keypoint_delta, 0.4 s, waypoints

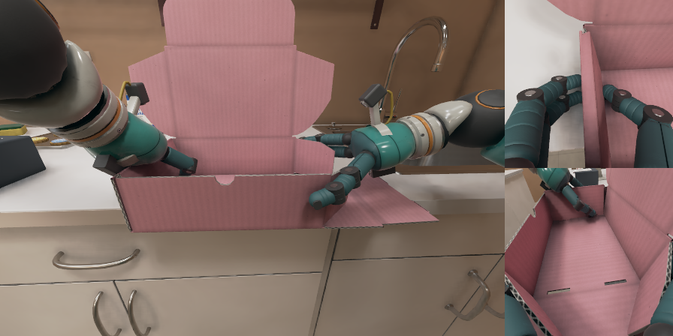R 70 114 263, -94 32 8, 9 1 100, 126, tips 0 -96 131, 12 88 137, -12 95 133. L -144 140 291, 6 72 69, 100 -1 -8, 21, tips 0 25 144, 12 -15 146, -12 -13 146. Base. Head -3 24. Camera 1073, 0 40 92, 100 0 0

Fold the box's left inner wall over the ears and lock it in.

R499501501500500499499501499t500502501i500498502m500499501 L502506498483498503519498501t500494499i500515495m500516495 B500500500
